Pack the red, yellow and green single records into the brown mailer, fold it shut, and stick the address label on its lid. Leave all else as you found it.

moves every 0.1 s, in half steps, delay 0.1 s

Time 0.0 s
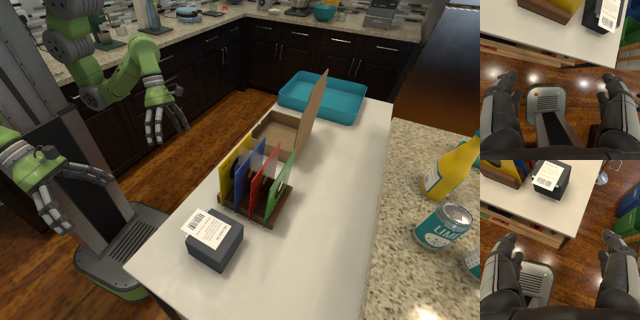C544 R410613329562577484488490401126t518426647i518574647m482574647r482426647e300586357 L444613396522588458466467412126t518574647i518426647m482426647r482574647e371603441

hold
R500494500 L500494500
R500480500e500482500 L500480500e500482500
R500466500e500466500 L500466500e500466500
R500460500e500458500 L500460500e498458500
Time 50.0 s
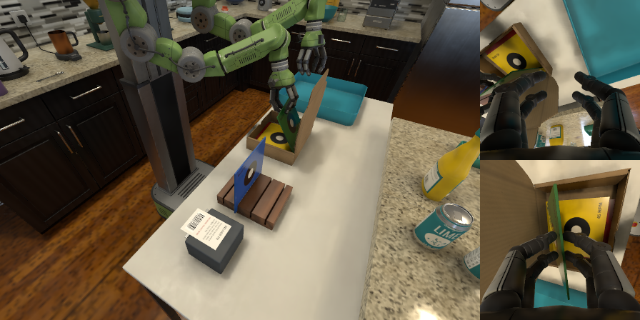C544 R544618445523594474418533547012t518486646i518514646m482514647r482487646e455578451 L576595488513597479586500551044t518530646i518470646m482470646r482530646e501569520

R463556516512498505500i500503500m500503500
R469558512512498505500t500492500i500508500m500508500r500491500
R475556511512498503500t500496500i500504500m500504500r500495500
R482550507512498503500t500494500i500507500m500506500r500493500
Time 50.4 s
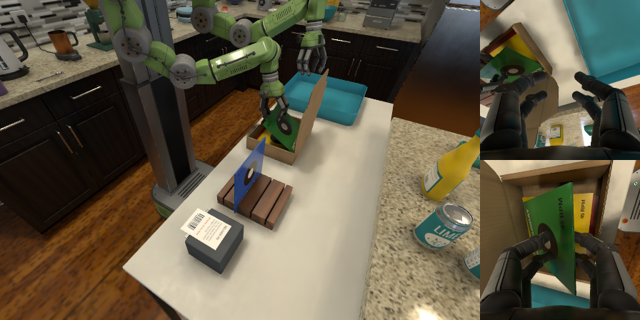C544 R537630449521596482416527548027t518478646i518521646m482522646r482479646e448584449 L576595488513597479586500551044t518530646i518470646m482470646r482530646e501569520

R486540505510498505500m500504500
R490528503508498504500
R490512503
R488500503
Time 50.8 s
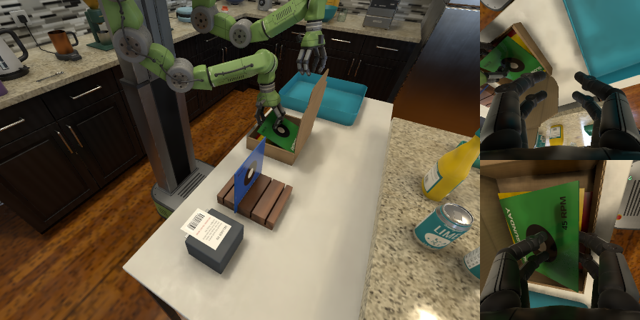C544 R534639451518598489415521548039t518473646i518528646m482528647r482473646e446586448 L576595488513597479586500551044t518530646i518470646m482470646r482530646e501569520

R488488507
R485482509
R486484505
R492492502
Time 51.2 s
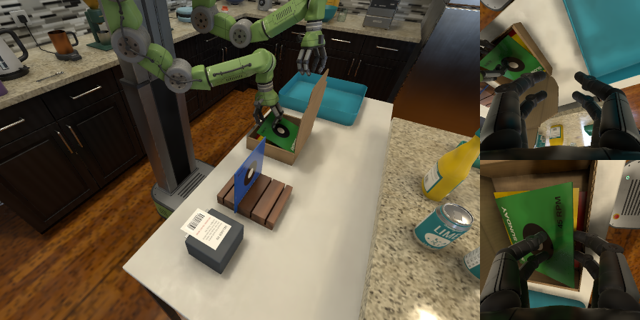C544 R532638452518598490415521548039t518473646i518528646m482528647r482472646e444587449 L576595488513597479586500551044t518530646i518470646m482470646r482530646e501569520

hold
hold
hold
hold
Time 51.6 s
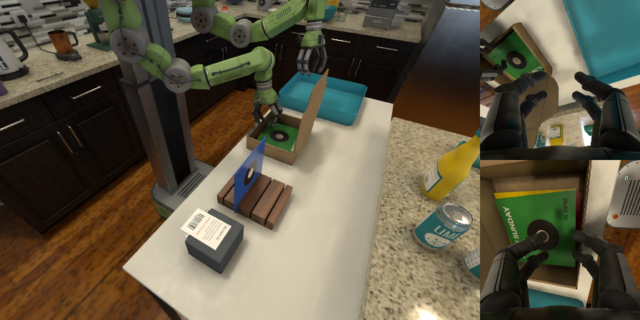C544 R531637453518598490415521548039t518473646i518528646m482528647r482472646e444587449 L576595488513597479586500551044t518530646i518470646m482470646r482530646e501569520

hold
R496498498
hold
R498500498
hold
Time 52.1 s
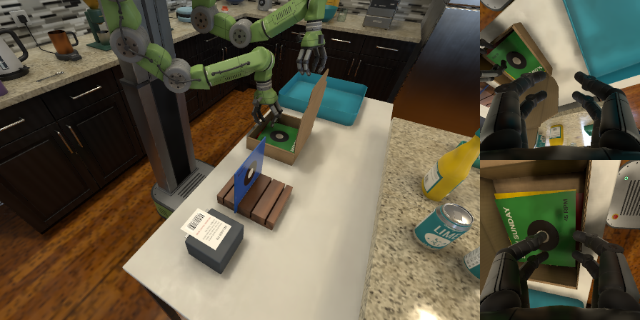C544 R531637452518598490415521548039t518473646i518528646m482528647r482472646e444587449 L576595488513597479586500551044t518530646i518470646m482470646r482530646e501569520

hold
R492480502 L498498498
R484458501500502500500t500498500i500502500m500502500r500498500 L498500496
R476432491502508500500 L500500492
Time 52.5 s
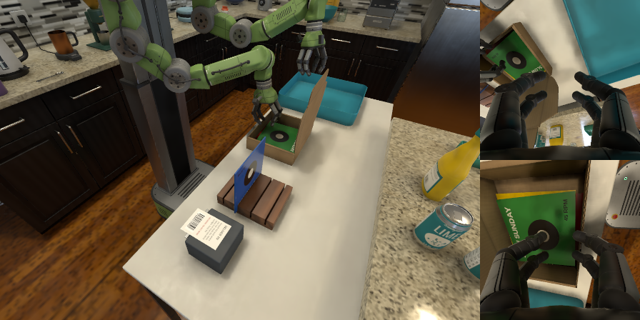C544 R530635453518598490415521548040t518472646i518528646m482528647r482472646e443586449 L576596488513597479586500551044t518530646i518470646m482470646r482530646e501569520

R473418475506518500500t500498500 L503500490
R478422457508528502500 L505500486
R487436441510534503500 L505504482
R496452436512536501500 L507506478
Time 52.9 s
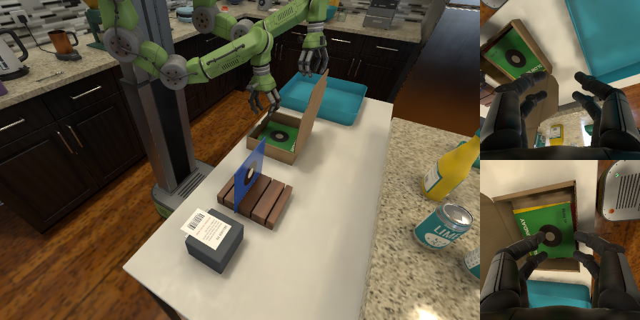C544 R526619446517598492423518561043t518470646i518530646m482530647r482470646e442583447 L577596486512597479586500551044t518530646i518470646m482470646r482530646e503569519

R498462434512538501500 L509504474
R500468434510538499500 L509504474
R502472434510538499500 L509504476
R504474432510536497500 L509506476
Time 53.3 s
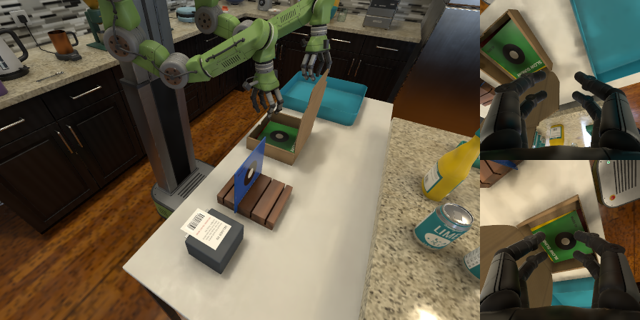C544 R526611433516599496443512581044t518470646i518530646m482530647r482470646e445580442 L580598481512597479586500551044t518530646i518470646m482470646r482530646e505569516

R504474432510536497500 L509506474500502500500
R506476432510538495500 L509506474
R510476432510538495500 L509504476
R516476431508536494500 L509504478
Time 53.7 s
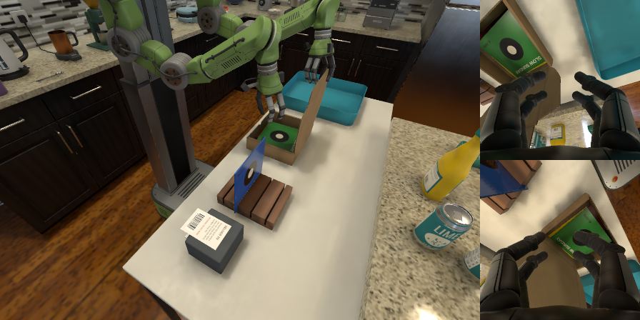C544 R528606418518598500468506595044t518470646i518530646m482530647r482470646e448578436 L583600475512597479586500551044t518530646i518470646m482470646r482530646e508569513

R524478427508536492500 L507504480
R540480426506534492500 L505504486
R554480429504530492500 L503502490
R553484449502520494500 L502500492
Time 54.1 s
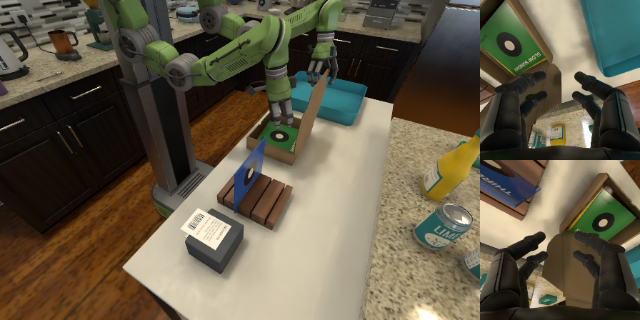C544 R535602403522597500493501600044t518470646i518530646m482530647r482470646e455575429 L584601471512597479586500551044t518530646i518470646m482470646r482530646e510569511

R542492470
R521496489500502498500
R504496498
hold
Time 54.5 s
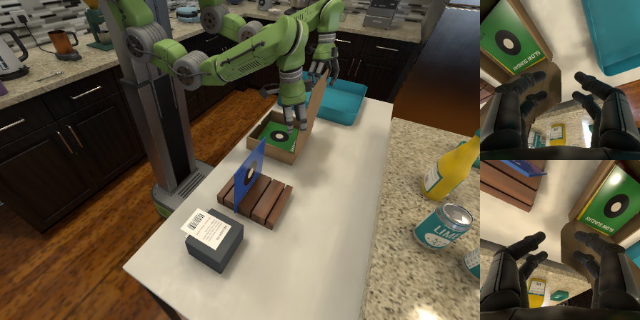C544 R543601397524597501500500600044t518470646i518530646m482530647r482470646e463571424 L585601470512597479586500551044t518530646i518470646m482470646r482530646e510569511

hold
L498498498
hold
R500500502
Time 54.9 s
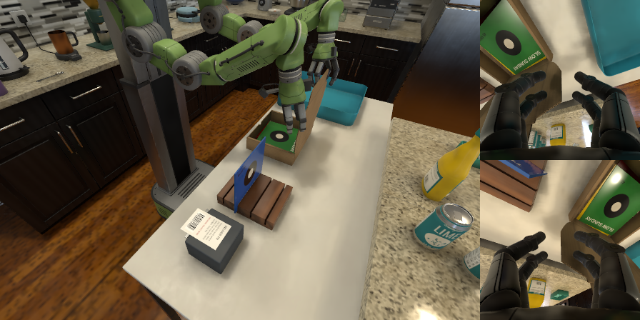C544 R543601397524597500500500600044t518470646i518530646m482530647r482470646e463571424 L585601470512597479586500551044t518530646i518470646m482470646r482530646e510569511

hold
hold
L496498502
hold
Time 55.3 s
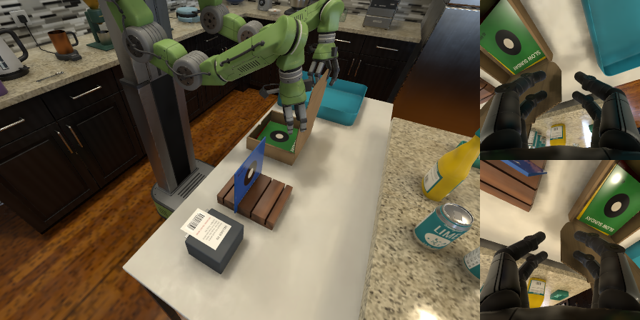C544 R543601397524597500500500600044t518470646i518530646m482530647r482470646e463571424 L585601470512597479586500551044t518530646i518470646m482470646r482530646e511568511

hold
R502500508 L494498494
R505500516 L489500487
R511500527500502500500 L481500477500498500500
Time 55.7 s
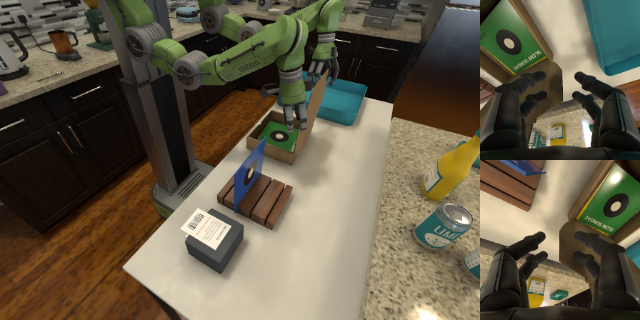C544 R544601398524597500499500600044t518470646i518530646m482530647r482470646e463572424 L584601469512597479586500551044t518530646i518470646m482470646r482530646e510569511

R514500535500506500500 L478500471500492500500
R514500535500514500500 L477500473500482498500
R510500529500524500500 L481498479500472498500
R505498522500532500500 L485498487500468500500
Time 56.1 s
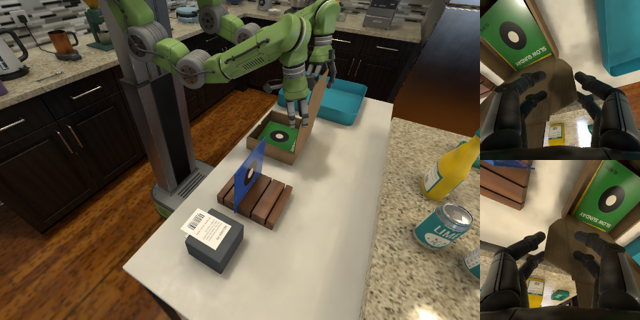C544 R547601405524597498507500600044t518470646i518530646m482530647r482470646e464572427 L581601464515597481581499559044t518530646i518470646m482470646r482530646e508570508

R499498516500536500500 L486498495500466500500
R493498512500536500500 L484498499500464500500
R491498514500536500500 L484498499500464500500
R493498514500536500500 L484498497500464500500
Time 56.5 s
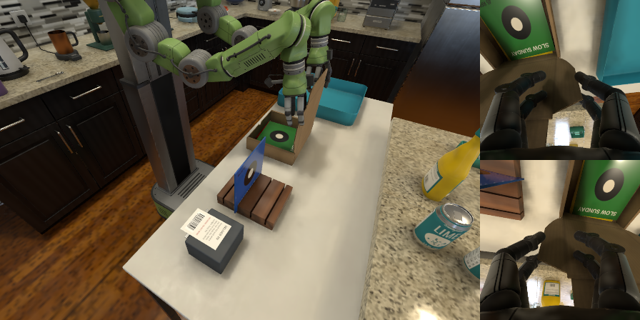C544 R547601408522597492532500595044t518470646i518530646m482530647r482470646e465573430 L578601463519597485563500577044t518530646i518470646m482470646r482530647e505572507

R495498516500536500500 L482498495500466500500
R495498520500534500500 L478498493500468500500
R493498524500532498500r500501500 L474498491498472500500
R492498532504522498500 L467498488496482502500r500497500
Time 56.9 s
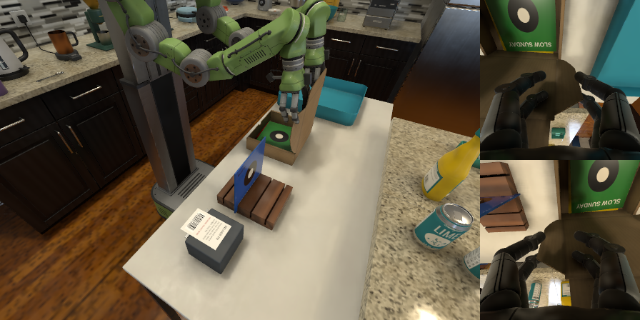C544 R546601411520597487555500584044t518470646i518530646m482527646r482468647e465573433 L575601462522597490543499590044t518530646i518470646m482473646r482533647e502574506

R492496542506510496500m500505501r500503500 L461496484494490506500m500496501
R497494546510504495500r500506499 L461494478490496507500m500496501r500492499
R504494542512500493500m500505501r500510499 L465494472488500507500m500496501r500488498
R508496534510498495500m500504500r500514498 L475496475490502505500m500496501r500485498
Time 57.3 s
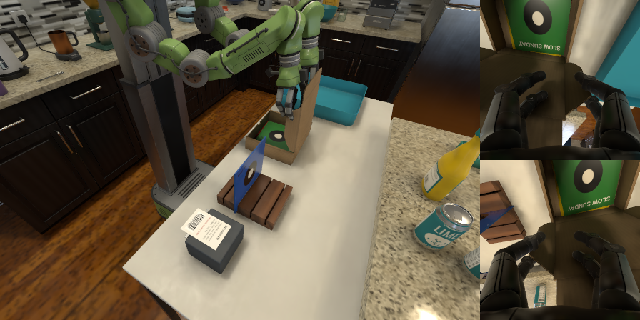C544 R545601418522597489562495579044t518470646i518530646m482530647r482459648e464575436 L568601459520597486536506593044t518530646i518470646m482471647r482540648e499575506

R509496525508498496500m500501500r500518498 L483498479494502504500m500498500r500482497
R505498514m500499499r500520497 L489498487m500501500r500480497
R500500504m500498500r500519497 L494498494r500480496
R494500494498498500500r500518497 L502498504502502500500r500481497
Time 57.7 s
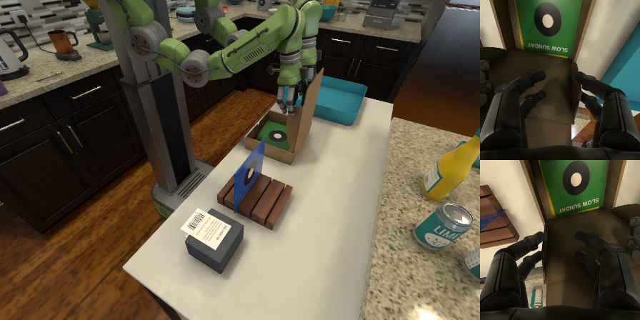C544 R547601422524597494562490578044t518470646i518530646m482531646r482465647e464575437 L566600456518597483536510593044t518530646i518470646m482469647r482535647e498576506

R489498483494498502500r500516497 L509500515504502498500r500482496
R484500467492498506500r500514497 L520500529508502494500r500485497
R476500455490498507500 L526500541512502493500
R460494458492500508500r500507498 L515494553510500495500r500494499
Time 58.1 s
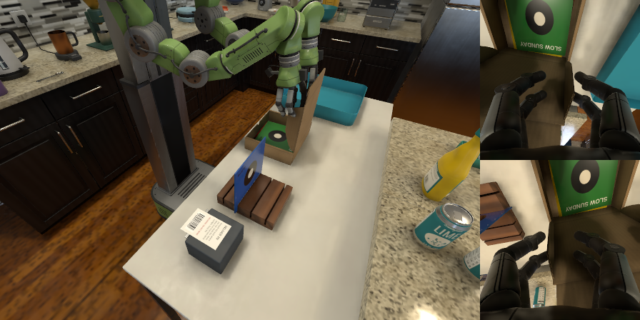C544 R545601417521597489562495579044t518470646i518530646m482530647r482477645e464575436 L569601460520597487536505593044t518530646i518470646m482470647r482522645e499576506

R444488469496504506500r500502500 L499486564506496498500r500498500
R429482476502512506500r500492502 L484480571504488506500r500508502
R427476478508518506500r500489502 L482476571501482512500r500511502
R444476469514524509500r500490502 L497476562501476516500r500510502
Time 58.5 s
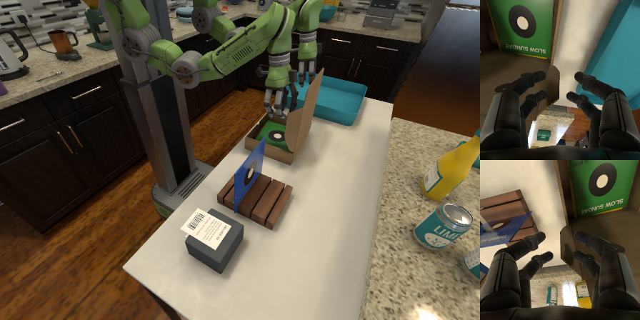C544 R533598410516598487566499575044t518470646i518530646m482530647r482478645e458575434 L569598474519598492531502595044t518530646i518470646m482470647r482521645e497575511

R466480458517530511500 L517480549501472520500r500506501
R493488452519532511500 L538486530499468522500
R511492451522532509500 L549492515497468522500r500502500
R523496453522532505500 L552496503495468520500
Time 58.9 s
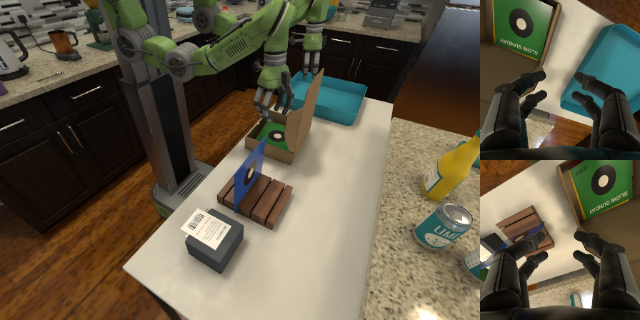C544 R527595402508600497581495559044t518470646i518530646m482530647r482471647e457568429 L573595483506600494509506599044t518530646i518470646m482470647r482529646e503567513

R530498460520532503500 L548498495495468520500
R538504472520532503500 L541502480493468518500
R545508484520532501500 L534506468491468518500
R554514501520530499500 L525514451491468518500
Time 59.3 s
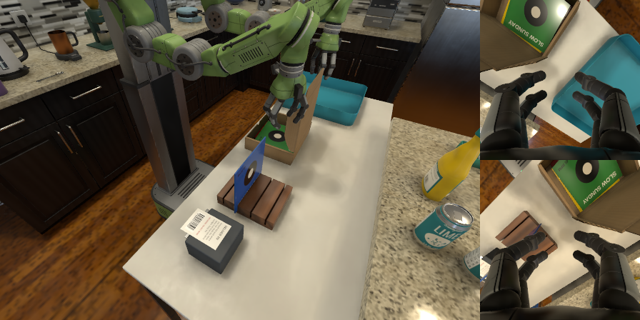C544 R535596395505599512593491537044t518470646i518530646m482530647r482471647e465561420 L584595480493599490485509598044t518530646i518470646m482470647r482530646e517560511

R557516513518530499500 L517516441489470515500
R547514519514522499500 L507516448491478510500
R529510518508514496500 L500510464494486506500
R511504513504508496500 L493502482496492502500
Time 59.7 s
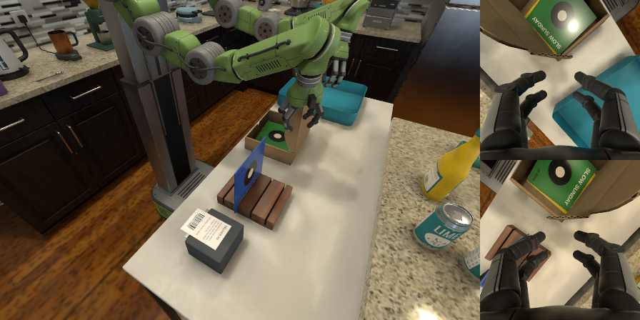C544 R547599397507597522598488518044t518470646i518530646m482530647r482471647e475562415 L587599469485597482465512593044t518530646i518470646m482470647r482530646e526560507

hold
hold
hold
hold
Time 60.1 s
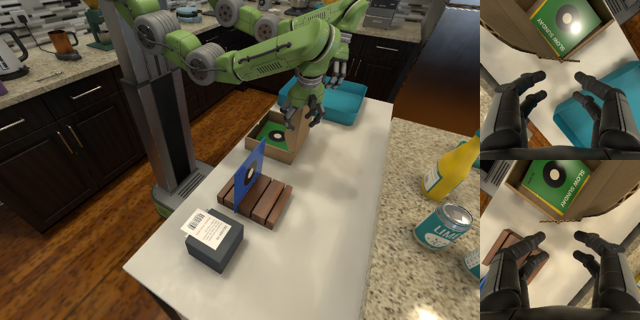C544 R547599398509597523598487515044t518470646i518530646m482530647r482471647e475563415 L587599467485597480463513592044t518530646i518470646m482470647r482530646e527561506

hold
R496498504500498500500 L492500500
R491498512 L486498499
R491498520498496500500 L474498497
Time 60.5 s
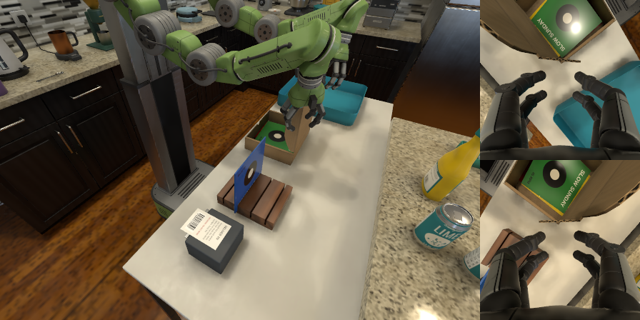C544 R548600398509597523598487516044t518470646i518530646m482530647r482471647e475563415 L587600467485597480463513592044t518530646i518470646m482470647r482530646e527561506

R495498526498496498500 L468500492498500500500
R502500530e502506506 L471500482e480498495
R508500531 L475500475e487490489
R510500529500498500500e508500506 L480502471e489492487
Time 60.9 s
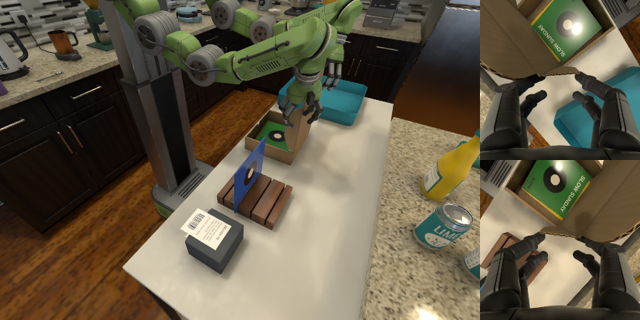C544 R548600404510597523597486518044t518470646i518530646m482530647r482471647e475565418 L581600464485597479463514592045t518531647i518470646m482470647r482530646e523563506

R509504527e509500511 L479506475500502498500e491498487
R505502518e506500504 L483502481e492498492
R501500512t500502500e504502502 L487500489e496498494
R498500508 L492500496t500498500
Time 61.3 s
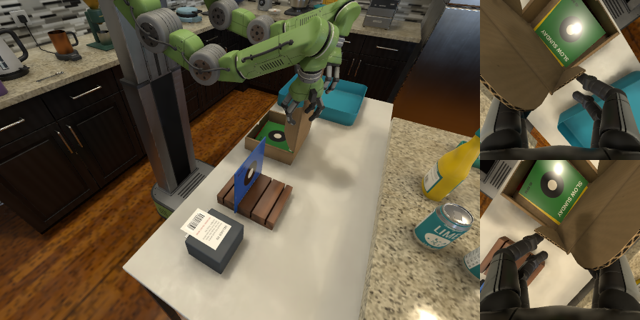C544 R550601408509597523597487519046t518468647i518530646m482530647r482471647e476565420 L578601460486597480464514592046t518532647i518470646m482470647r482530646e520562504

Rt500503500 Lt500497500
hold
Rt500503500 L496500500
Rt500503500 Lt500496499i500501500
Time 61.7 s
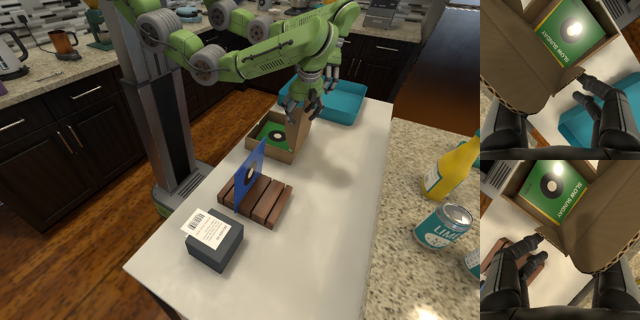C544 R550601409509597523597486519045t518469647i518530646m482530647r482471647e476566421 L578601459486597480464514592046t518532647i518470646m482470647r482530646e519562504

hold
Rt500504500
R492502506498498498500 L490504501500502500500
R483508513496496498500 L480508505500504498500t501496500
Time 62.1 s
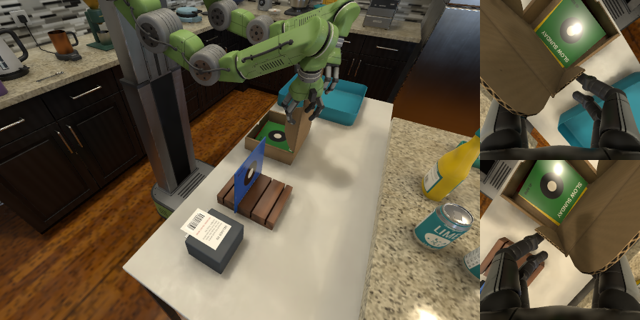C544 R550601409509597523597486519045t518470647i518530646m482530647r482471647e476566421 L578601459486597480464514592046t518531646i518470646m482470647r482530646e519562504

R471518522494492496500t501503499 L465518512498508494500
R460526528494490494500 L455526518498510492500i500501501
R454536530494490494500 L449538521500508492500
R454544530494492496500i500499501 L451544521500506492500
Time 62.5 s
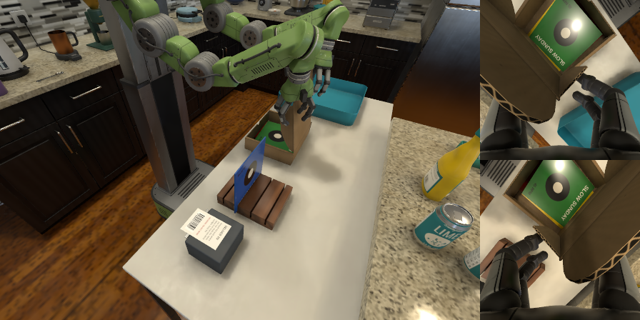C544 R544605413511597520595484525044t519471647i518530646m482530647r482471647e471572424 L571605462489597480471516594045t519530647i518469647m482470647r482530646e513567506

R454546528492496496500 L451546521500504492500i500502500
R455546526492502496500 L453546523498500492500
R453546523494506494500 L453548525496496492500i500503499
R455548522496510492500 L456550528496492492500
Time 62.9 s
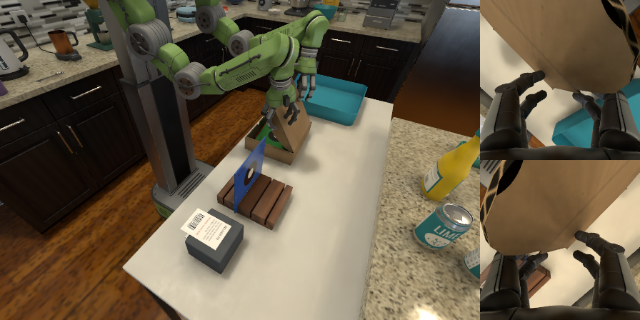C544 R535614419515598515594482527046t519470647i518531647m482530647r482471647e460583430 L562614467495598479473519594047t519531647i518468647m482470647r482530646e501578511

R457550518497514490500t499503499i500498499 L460552528496486492500t499496499
R461548510497514490500i500497499 L469550526494484492500i500505499
R470532500496510494500 L483534523496488494500t500495498i500506499
R480516493498506498500i500496499 L495518520498494498500i500507499
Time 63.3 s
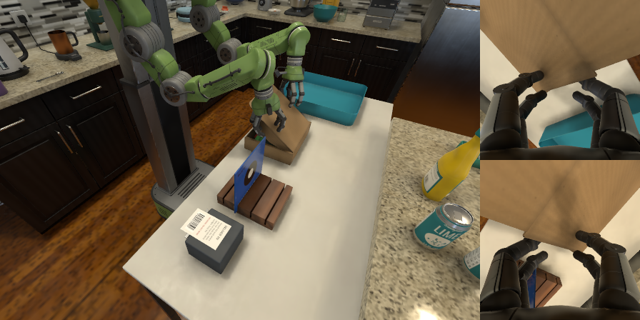C544 R527624421523597511595475520047t518470647i518532647m482530647r482471647e446592435 L555624472503597475466525591048t518530647i518467647m482470647r482530646e488588518

Ri500495499 Li500507499
Rt501500500 L500504504t500501500i500507499
Rt500498501 Lt500503501
Rt500498501
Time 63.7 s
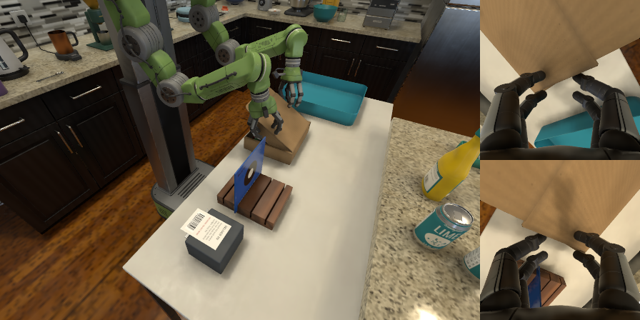C544 R526626420524597510595475518041t518472646i518529646m482530647r482471647e443593435 L555625474504597474465525590041t518527645i518470646m482470647r482530646e486589520

Lt500502501
Li500505500
hold
R496498500i500499500
hold
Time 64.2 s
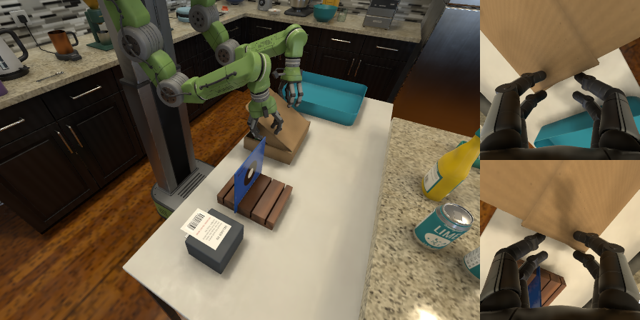C544 R526625420524597510595475518042t518470647i518528646m482530647r482471647e443593436 L555625474504597474465525590043t518530647i518471647m482470647r482530646e486589520

hold
Ri500500501 Li500503499
Ri500501500
R496496496
R493490486 Li500503500
R486476471t500499500i500502500m500501500r500498500
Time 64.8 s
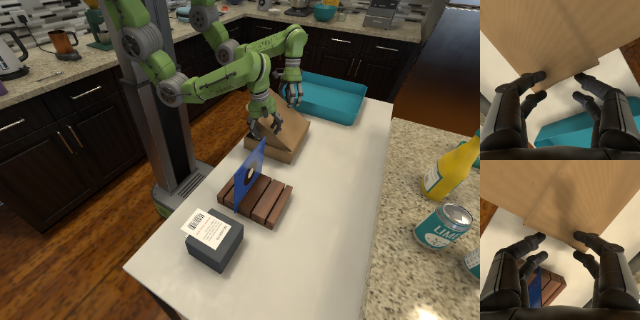C544 R525625420523597510595475518043t518470647i518529647m482530647r482471647e442594435 L555625474504597474465525590043t518530647i518471646m482470647r482530646e486589520

R478460457498496500500
R476442461494484498500t500495500i500505500m500505500r500495500
R477426475486468495500i500505500
R484428495480456495500t500496500i500505500m500504500r500496500 Li500502500
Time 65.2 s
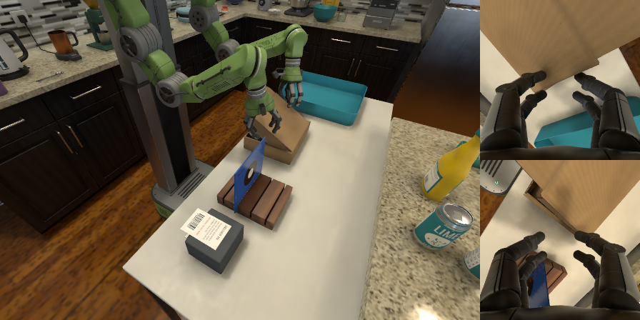C544 R522617412524597509594474523046t518469647i518531646m482531647r482468647e443592433 L555625474504597474465525590043t518530647i518471647m482470647r482530646e486589520

R493444512476450495500t500495500i500505500m500505500r500495500
R503462524476446495500i500505500r500495500
R506472528476444497500t500495500i500506500m500506500r500494500
R508478531476444497500i500504500 Li500502499
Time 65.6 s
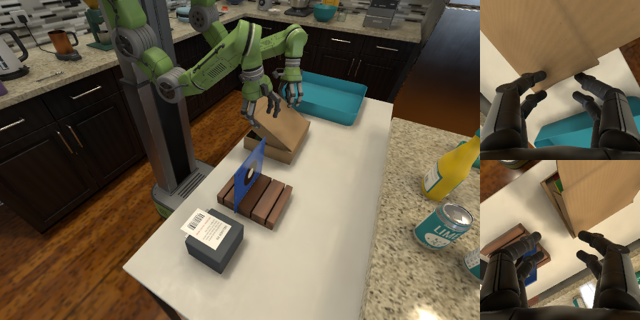C544 R520605413526596503578477558059t518463647i518537646m482537647r482463647e444588433 L555625474504597474465525590043t518530647i518471647m482470647r482530646e486589520

R510482531476446497500t500495500i500505500m500506500r500495500
R510486533476446499500t500496500i500504500r500496500 Li500501499
R510488535476446499500t500494500i500505500m500505500r500495500 Li500501500
R510488535476444499500i500504500m500504500r500496500
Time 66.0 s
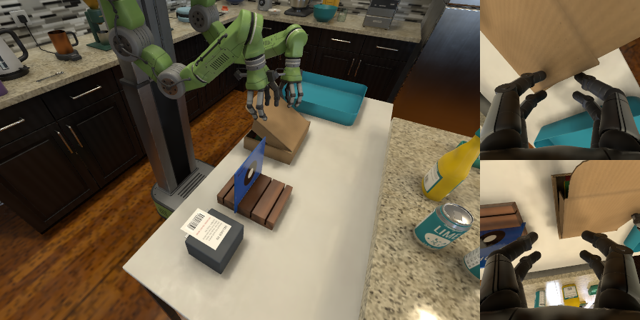C544 R523601419528596497548489587069t518457647i518542646m482543647r482458647e444586437 L555625474504597474465525590043t518530647i518471646m482470647r482530646e486589520

R510490535476446501500t500495500i500505500m500505500r500495500
R512490535476446503500t500496500i500505500m500505500r500495500
R512492535476446503500t500495500i500505500m500505500r500494500
R512492535476446503500t500496500i500505500m500504500
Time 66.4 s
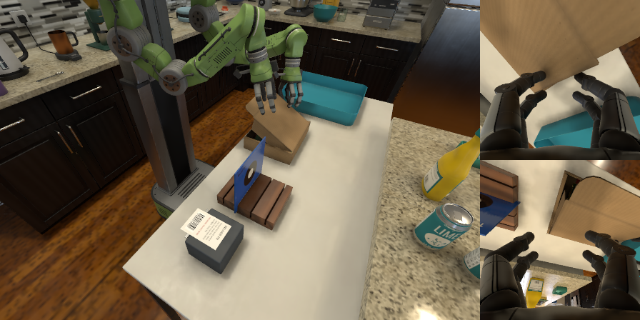C544 R526599427530595491509506599080t518452647i518548647m482548647r482452647e445584440 L555625474504597474465525590044t518530647i518470646m482470647r482530646e486589520

R510492535476446503500t500496500i500505500m500505500r500495500
R510492535476446505500t500497500i500504500
R512494537478446505500t500495500i500505500m500505500r500495500
R512496537478446507500t500497500i500503500
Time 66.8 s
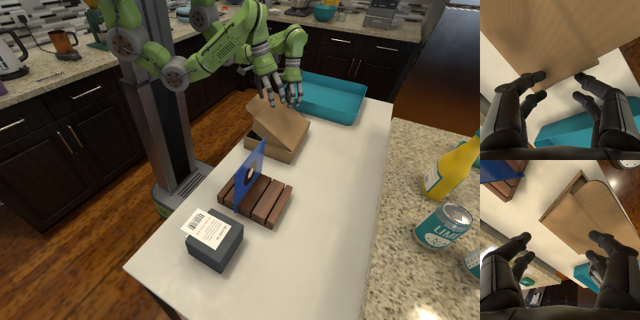C544 R529598434532594487469523592091t518447647i518553647m482553647r482447647e445583444 L555625474504597474465525590044t518530647i518470646m482470647r482530646e486589520

R510496537478446507500t500495500i500505500m500505500r500495500
R508496536478446507500 Li500501501
R508498536478446507500t500495500i500505500m500505500r500495500
R506500532482454507500
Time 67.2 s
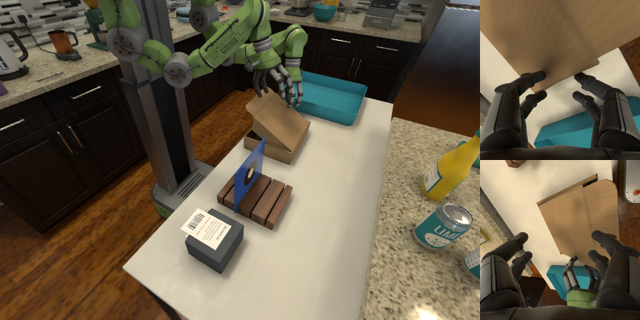C544 R531597442532593484435534568101t518442647i518558647m482558647r482442647e446580447 L555625474504597474465525590044t518530647i518470646m482470647r482530646e486589520

R505500522486466505500
R501500512492480504500
Ri500501500e480468499
Li500501499
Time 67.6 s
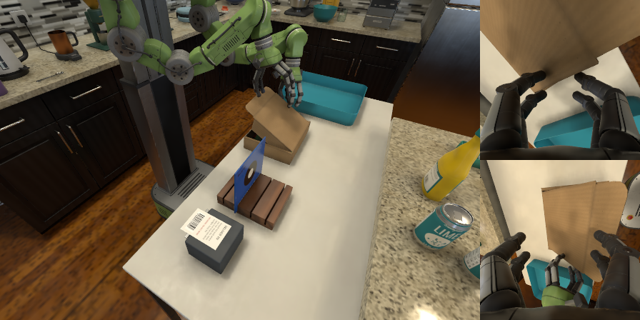C544 R533598447533593482418537544107t518438647i518561647m482561647r482439647e447579449 L555625474504597474465525590044t518530647i518470647m482470647r482530646e486589520

hold
hold
Re480470495
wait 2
R492508504e498514500 Li500501500e504512498
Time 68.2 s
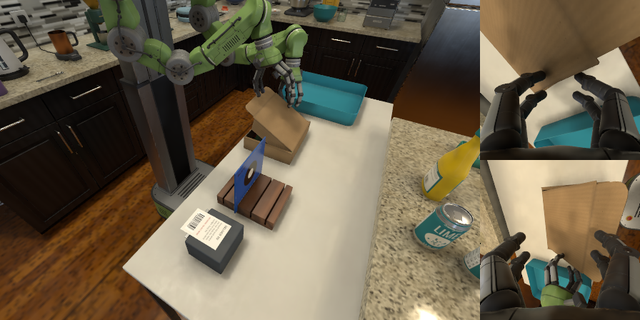C544 R533598447533593482418537544108t518438647i518562647m482561647r482439647e447579449 L555626474504597474465525590044t518530647i518470646m482470647r482530646e486589520

R486516507500500498500 L498498500
R479524509 L504490504
R477528509500500498500 L512480505t500502500i500499500m500499500r500502500
R479532509498500498500 L530466504502504498500i500498500
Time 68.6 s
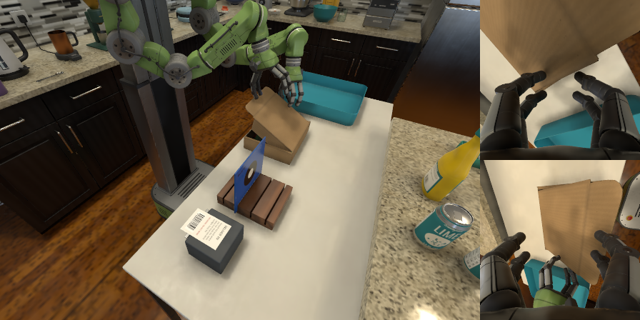C544 R530601448534592482419538544108t518438647i518562647m482561647r482439647e444583449 L556624474504597474465525590043t518530647i518471646m482470647r482530646e487591520

R481528509498500496500 L548456499504510498500t500503500i500497500m500498500r500502500
R483528509 L557466481508520496500t500504500i500496500m500496500r500503500
R484530507498500498500 L554484463510528497500t500502500m500497500r500502500
R486528507498500496500m500502499 L545500452512534495500t500504500i500495500m500495500r500505500
